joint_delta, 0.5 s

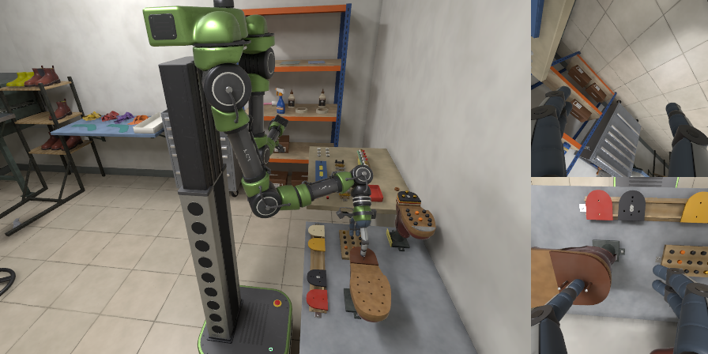R joints -23 8 93 -44 -107 -86, 488 -133 999, 2 -6 -100, -13 99 -6, 95, tips 0 -58 144, 12 53 146, -12 53 146. L joints 79 -14 117 -28 -108 -33, 81 565 1004, -1 48 -88, -70 -63 -33, 126, tips 0 75 145, 12 -74 147, -12 -74 147. Torso joints 819. Base. Camera 306 -954 1703, -16 86 -48, 99 16 -3

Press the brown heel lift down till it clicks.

R516497547524478460490t500510503i500500500m500500500 L501502500500498498500 T499 B500500500
